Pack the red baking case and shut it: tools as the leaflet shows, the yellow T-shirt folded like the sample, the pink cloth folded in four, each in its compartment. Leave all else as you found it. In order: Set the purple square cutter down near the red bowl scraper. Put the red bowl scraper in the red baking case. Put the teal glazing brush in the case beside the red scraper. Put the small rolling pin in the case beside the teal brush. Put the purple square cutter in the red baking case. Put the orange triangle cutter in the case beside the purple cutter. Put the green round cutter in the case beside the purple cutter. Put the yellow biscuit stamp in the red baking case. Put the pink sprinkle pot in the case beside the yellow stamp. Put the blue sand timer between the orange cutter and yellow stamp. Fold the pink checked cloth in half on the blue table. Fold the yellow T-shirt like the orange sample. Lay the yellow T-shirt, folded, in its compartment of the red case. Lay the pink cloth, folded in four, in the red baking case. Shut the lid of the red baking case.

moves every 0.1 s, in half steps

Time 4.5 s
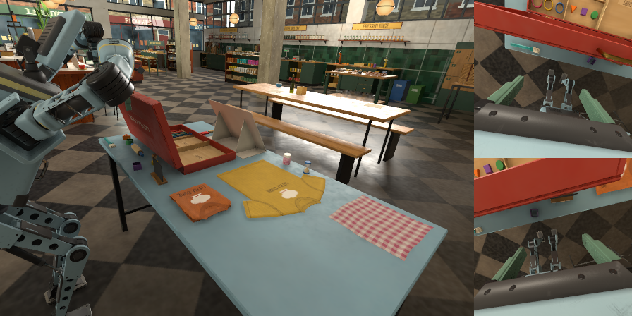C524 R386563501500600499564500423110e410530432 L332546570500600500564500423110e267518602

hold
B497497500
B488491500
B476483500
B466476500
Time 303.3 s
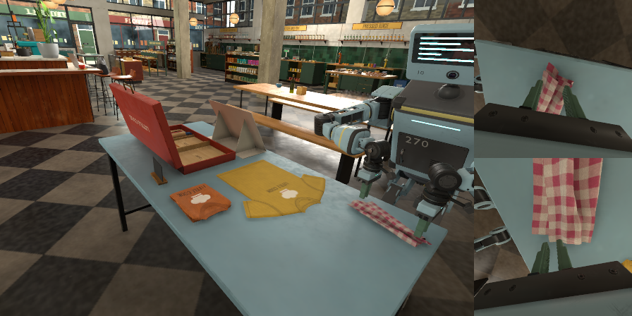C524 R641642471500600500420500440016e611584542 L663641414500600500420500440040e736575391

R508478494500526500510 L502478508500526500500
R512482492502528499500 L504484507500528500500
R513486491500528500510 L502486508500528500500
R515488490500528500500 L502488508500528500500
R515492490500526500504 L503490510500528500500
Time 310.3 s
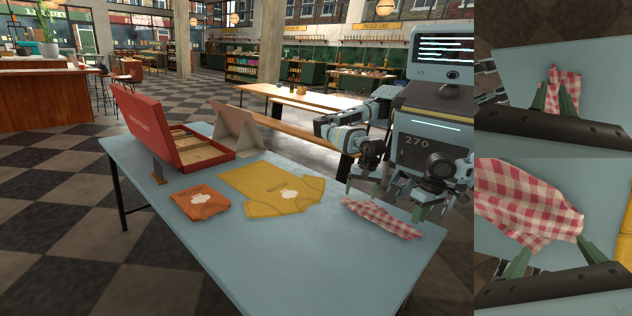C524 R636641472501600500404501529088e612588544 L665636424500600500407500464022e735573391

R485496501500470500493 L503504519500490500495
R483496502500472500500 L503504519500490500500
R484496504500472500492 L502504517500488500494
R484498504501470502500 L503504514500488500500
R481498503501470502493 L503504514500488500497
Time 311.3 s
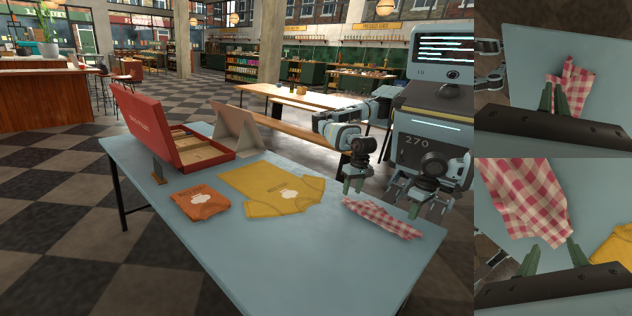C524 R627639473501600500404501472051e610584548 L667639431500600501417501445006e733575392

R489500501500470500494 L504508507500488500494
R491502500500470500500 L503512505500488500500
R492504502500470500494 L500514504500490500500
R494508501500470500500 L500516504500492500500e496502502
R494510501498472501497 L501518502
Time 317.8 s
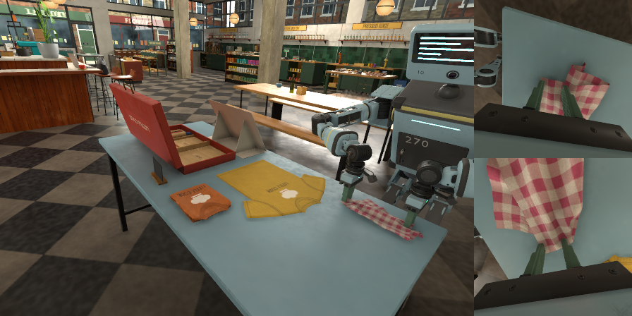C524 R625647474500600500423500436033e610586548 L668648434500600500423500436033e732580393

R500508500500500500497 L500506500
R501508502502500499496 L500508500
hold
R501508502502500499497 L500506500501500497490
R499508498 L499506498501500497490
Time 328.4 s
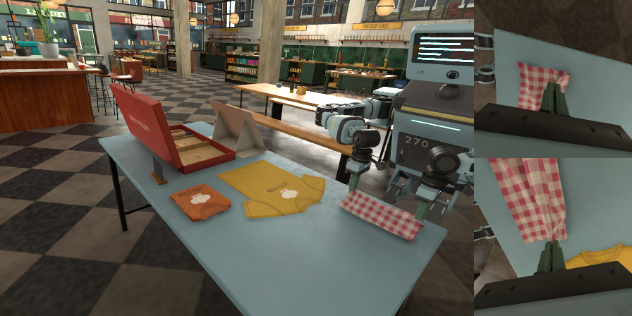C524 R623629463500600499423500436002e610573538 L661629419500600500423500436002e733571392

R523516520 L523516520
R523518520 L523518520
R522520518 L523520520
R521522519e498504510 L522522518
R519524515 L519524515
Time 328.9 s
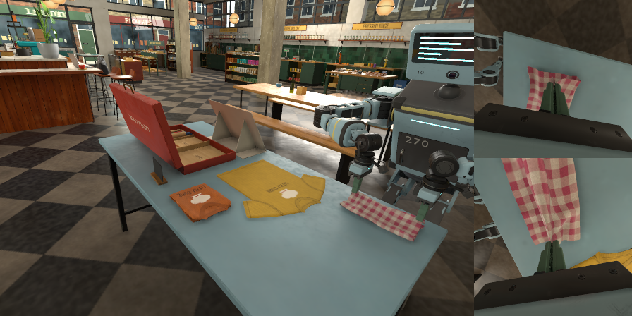C524 R629634468500600500423500436002e610575542 L668635424500600500423500436002e736573391

R515526512 L516526514
R515530512 L515530512
R512530510 L512530510
R504530504 L504532504
R499530498 L499532498
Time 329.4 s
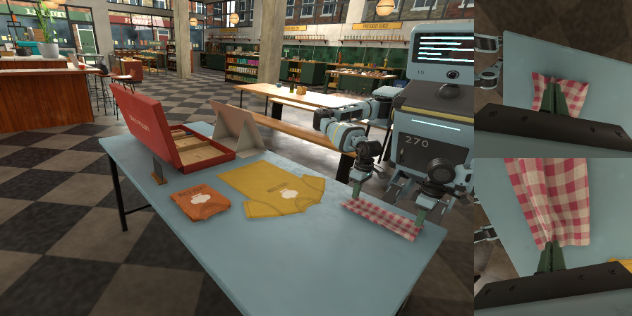C524 R632642471500600500423500436002e610579544 L670642427500600500423500436002e738578391

R496526496 L495524494
R493518495 L494518496
R496508496 L496510497
hold
hold
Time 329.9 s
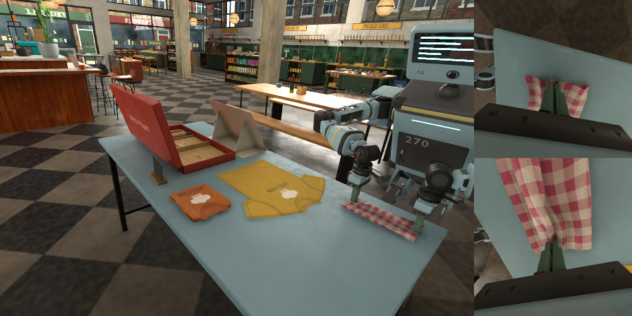C524 R631646470500600500423500436002e610581543 L669646426500600500423500436002e737580391

hold
R501502502500498500507 L501502502500498500507
R502504504500498500521 L503504505498498501522
R508504507 L508504507
R512502510500500500520 L512500510500500500517
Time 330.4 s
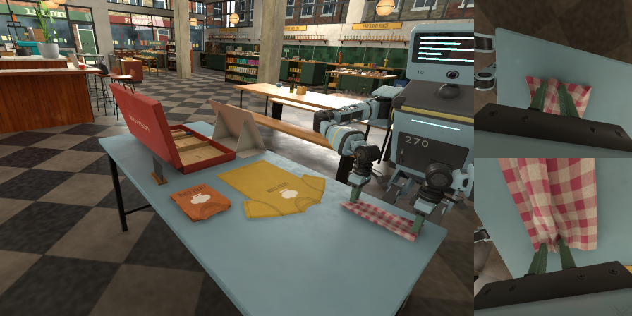C524 R631646470500600500424500436023e610581543 L670647426500600499424499435024e738580391

R513500512 L513500512
R512500510500500500505 L512500510500500500505
R508496507 L508496507
R504490504500500500503 L504490504500500500503
R503484501 L501484502
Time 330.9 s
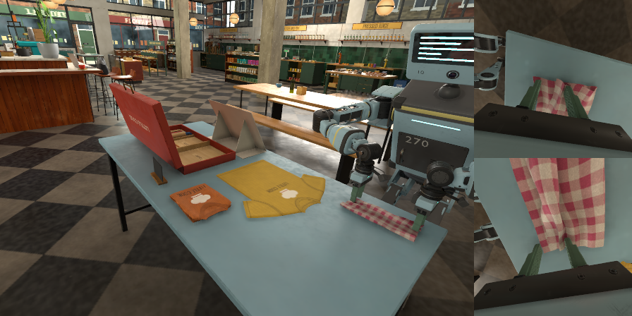C524 R634645473500600499424500435045e610581545 L673645429500600499424499435046e739580391

R503482501 L501480502e498482496
R501482502e497486499 L499480503
R499484503502500499505 L499484503500500500504
R498484501 L496484502
R498486501500500500500 L498484501
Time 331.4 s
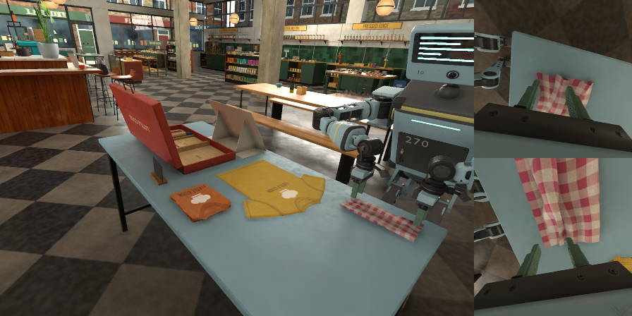C524 R634640473500600500424500435050e609579545 L673641429500600499424499436050e738576390

R496484500 L496484502
R494484501500500500504 L496484500500500500504
R494484501 L494484501
R494486501 L494486501
R495490503 L494488501
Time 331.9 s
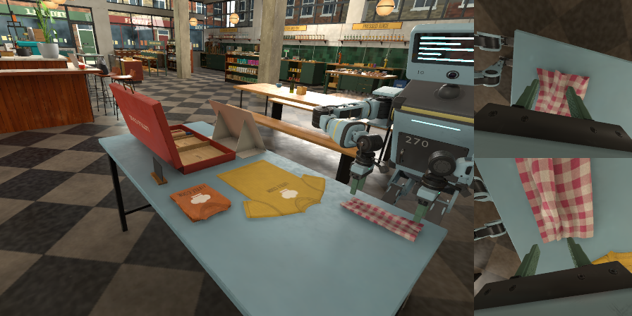C524 R633636473500600500424500435054e609576546 L671636430500600499424499436054e737574390

R495492503 L496492500
L497496499
hold
hold
hold
R502502490500500500496 L493502499502500499496
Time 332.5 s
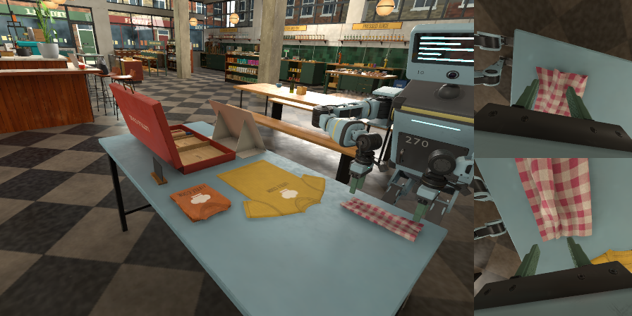C524 R632636474500600500424500435054e609576546 L671635429500600499424499436054e737574390

R506504481500500500487 L484506499502500499487
R507508474502500499500 L479512497
R506514472502502499492 L479516497501502497491
R505516475 L480518496
R504518480500500500500 L483518497502500499500
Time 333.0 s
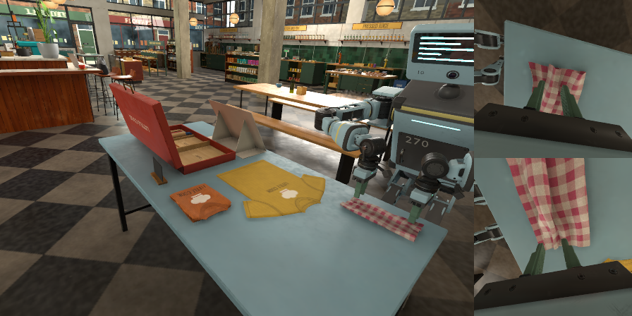C524 R634638467501600501423501436033e611578540 L666639429501600501423502436032e733576393

R503522487 L490522498
R500524491 L496524500
R500520496 L497520499
R499516498500500500497 L497514499
L500508500
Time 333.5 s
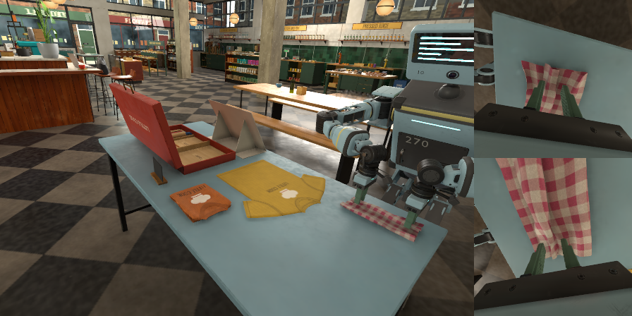C524 R634644465501600501423501436032e612581537 L664644428502600501423502436032e731579394

hold
R500500500
L500500500
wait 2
R500502500 L500502500
R500504500 L500506500
R500506500 L500508500
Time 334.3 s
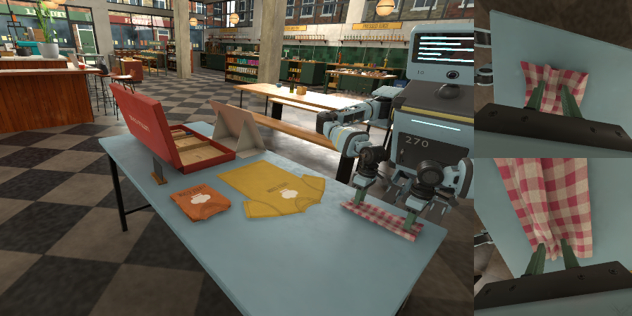C524 R634645465501600501423501436030e612581537 L664645429501600501423502436032e731579394

R500508500 L500508500
R500508500 L500508500
R500508500 L500508500
R500508500 L500508500
R501508502 L500508500
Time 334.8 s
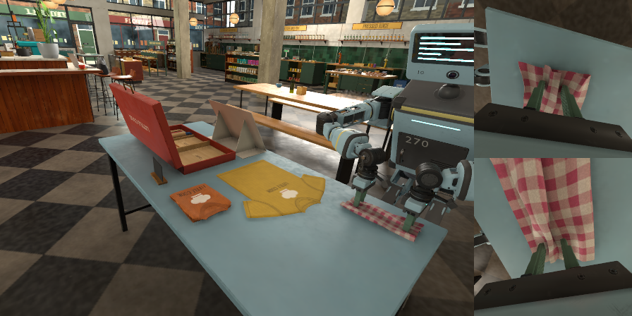C524 R634647465501600501423501436030e612582537 L664648429501600501423502436032e731580394

R501508502 L500506500
R500508500 L500506500
R500508500 L500508500500500500497
L500510500
hold
hold
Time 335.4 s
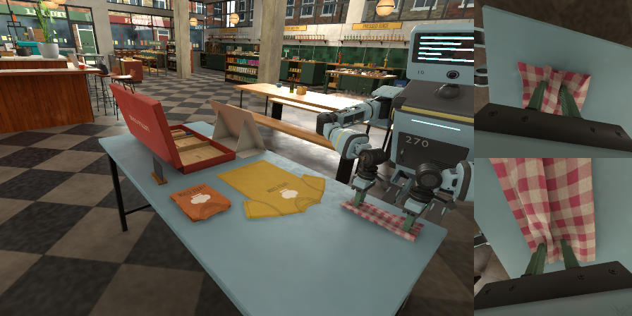C524 R634647465501600501423501436030e612583537 L664648429501600501423501436029e731581394

R501508502502500499505 L503508501501500497506
L504508503
R504508503500500500505 L504508503502500499506
R504506504 L505506502
R504506504502500499505 L505506502501500497505
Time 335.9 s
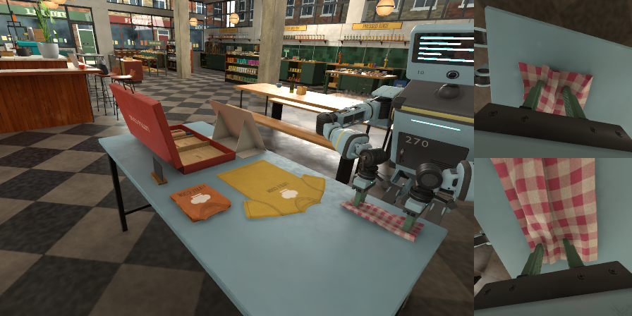C524 R634647466501600501423501436043e612583538 L665648429501600501423501436044e732581394

R504508504 L506508504
R504508504500500500504 L506508504500500500504
R504508504 L506508504
R504508504502500499505 L506506504501500497505
R504508504 L506506504
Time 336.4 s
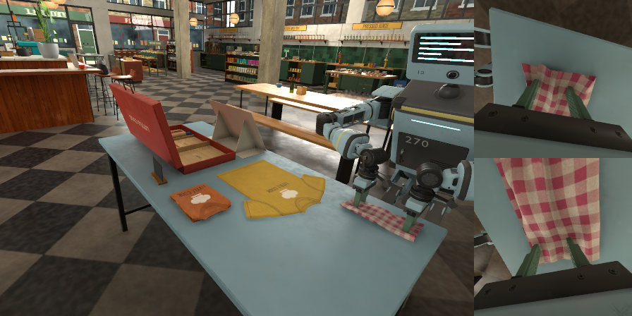C524 R635647466501600501423501436052e612583538 L666648430501600501423501436054e732581394

R505506506500500500504 L504508504501500497504
R505508506 L507508505
hold
hold
hold
R502492504502500499500 L504494503
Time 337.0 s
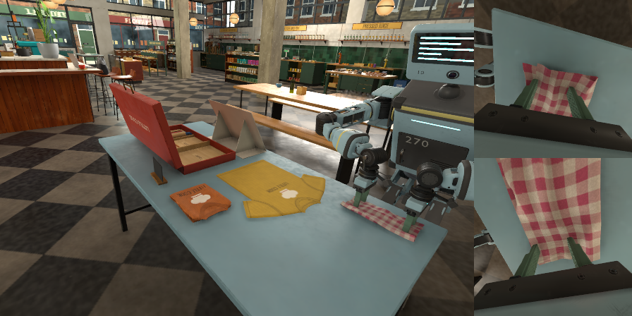C524 R636647467501600501423501436055e612583538 L666648430501600500423501436058e732581394

R502474504502500499503 L504478503
R497456504 L502458504502502499500
R492448511 L498448505502502499503
R481450525 L491448513500500500500
R469456536498500501500 L483452520
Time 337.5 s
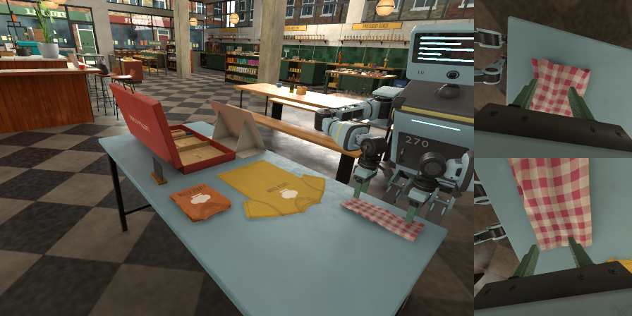C524 R635638469501600501423502436058e610578542 L666639431502600501423502436061e732576393

R469470536 L484464521
R476482528500500500503 L484474517499500503500
R487492513 L491488509
L499498503500500500500
R500500500
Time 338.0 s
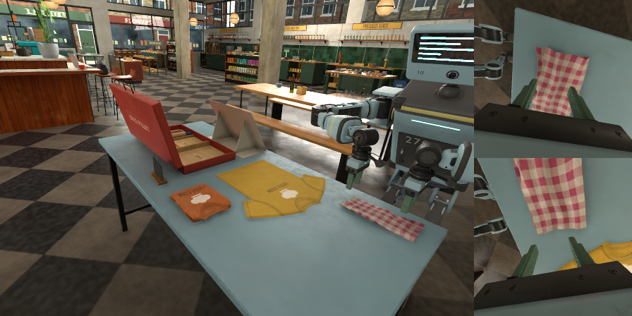C524 R629632476501600501423501436061e608576549 L663632436501600501423501436061e728573395

hold
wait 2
R500496500 L499496498
R500486500498500501500e504500503 L499486498e501492502
R499472498e506498504 L499472498e503484505
R499460498e510488502 L498458501e504474507
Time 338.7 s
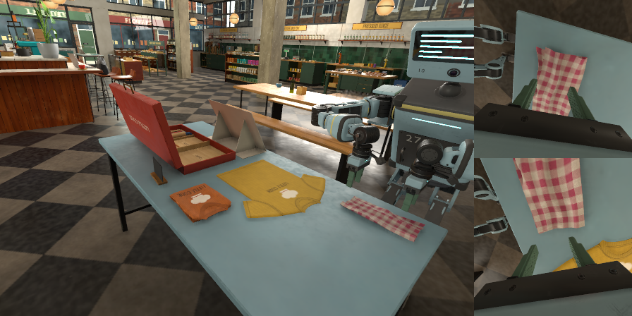C524 R629628476500600500423500436061e609575550 L663628435501600501423501436061e728571395

R500450500e512480501 L500450500498500501500e504466507
R500444500499500503500e512472501 L499444498e505458506
R499448498e512468501 L500446500e506456508
R500454500e512464501 L500454500500500500500e506456508
R500456500e513464503 L498458501e507456510
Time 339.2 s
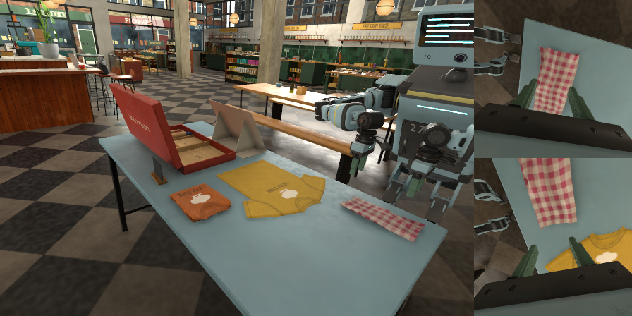C524 R629615476499600499423499436061e612567550 L663614435500600500423500436061e730560397

R500454500e514462502 L500454500e507454510
R499454498e514460502 L500452500498500501500e508452512
R500458500e515462504 L500458500e509456513
R500462500e518462504 L500462500e510456515
R500462500498500501500e521462505 L500462500e511454517
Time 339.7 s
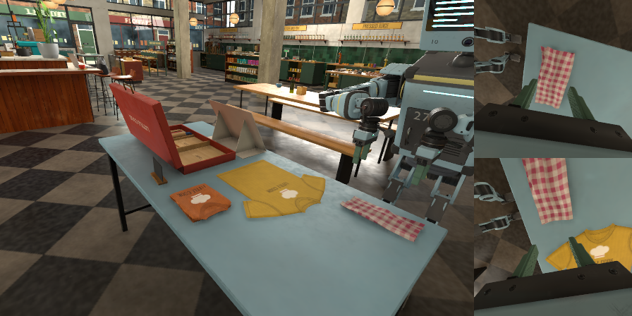C524 R628601476499600499423499436061e616556550 L662601435499600499423499436061e732547401

R500462500e523462506 L500462500e512454519
R501464502500500500500e526466503 L503466501e512456523
R503474501502500499500e530470503 L504474503502500499500e513460527
R503490501504500498500e532478502 L501488502504500498500e513470529
R502506504e522500500 L501504502e505490520
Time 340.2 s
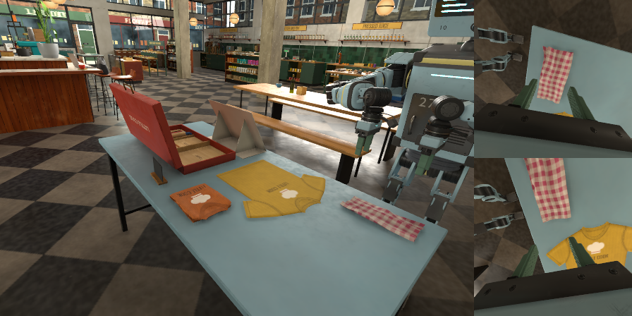C524 R629593476499600500423500436061e624547551 L663593435500600500423500436061e735536408

R503510501501500497500e509512500 L503512501501500497500
R500506500
L497490499
hold
hold
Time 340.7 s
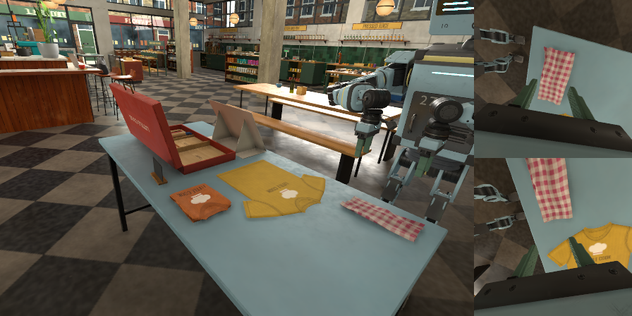C524 R629594476501600500423501436061e625549551 L663594436501600501423501436061e735536409

B500498499
B501494497
B503489495
B504484493
B505479491
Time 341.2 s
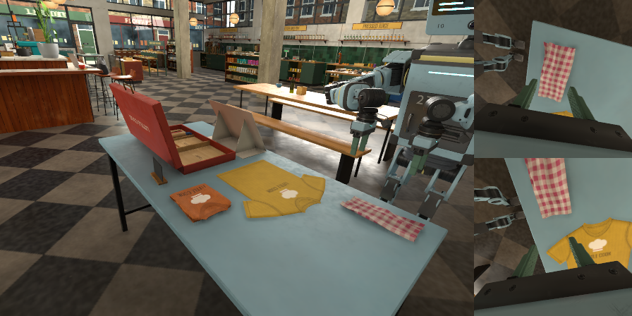C524 R625594480501600500422501437061e621549556 L658594439501600501422501437061e729536412

B505475489
B506471487
B506468485
B507466484
B507465484
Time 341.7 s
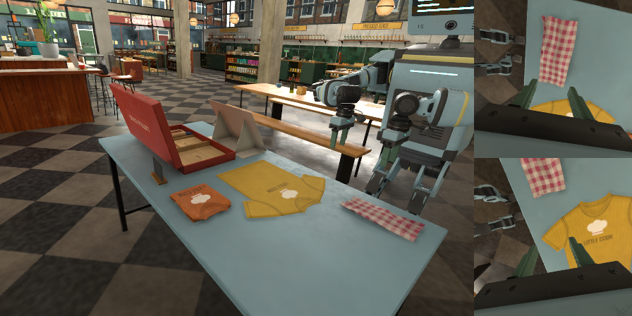C524 R610594497501600500419501441061e610549573 L641594455501600500419501441061e711536423

B508464484
B508464484
B507465484
B507466484
B507468485
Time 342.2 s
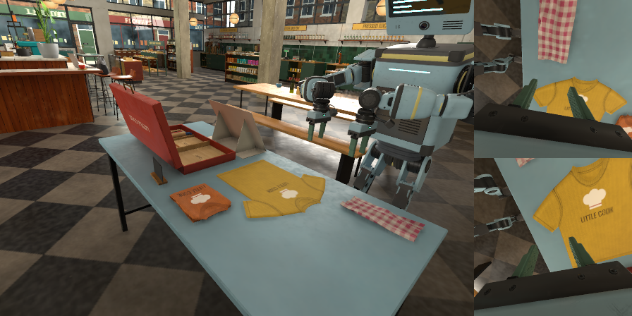C524 R592594518501600500416501446061e598549593 L621594474501600500416501446061e689536438

B506470487
B505474489
B504478490
B504482491
B503487494
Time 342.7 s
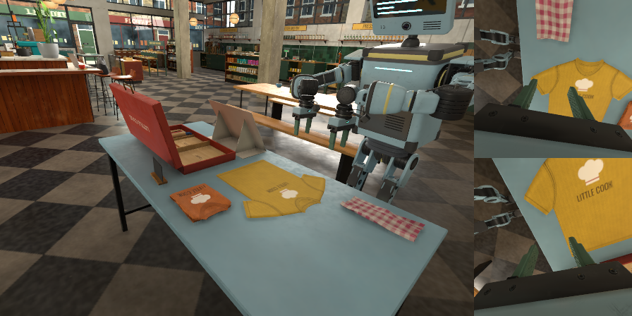C524 R581594534501600500413501450061e590549609 L608594488501600500413501450061e674536449

B502492497
hold
hold
hold
hold
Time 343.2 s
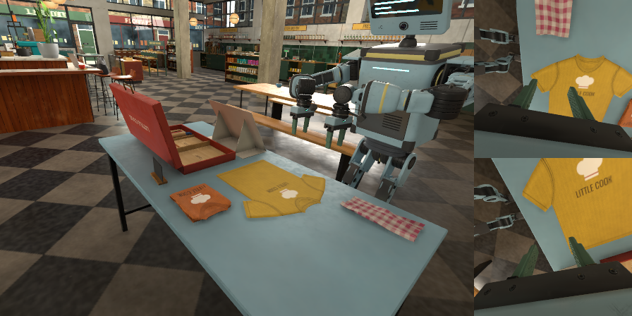C524 R580594535501600500413501451061e589549611 L606594490501600500413501451061e672536451

hold
B501500500
B509496500
B522491500
B531488500
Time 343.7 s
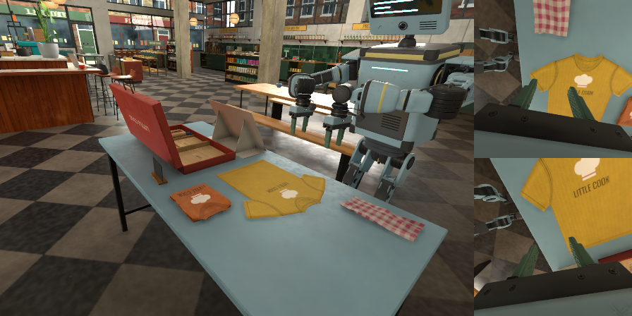C524 R577593535500600500413500450061e584549610 L603593489500600500413500451061e668536450

B530488500
B518492500
hold
hold
hold
